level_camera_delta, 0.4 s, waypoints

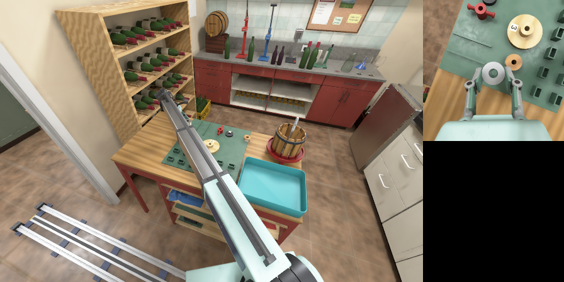R -163 682 911, 54 84 3, 4 0 -100, 42. Base. Camera 828, 0 69 73, 100 0 0

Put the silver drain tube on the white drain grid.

R632426463500500500490 B500500500
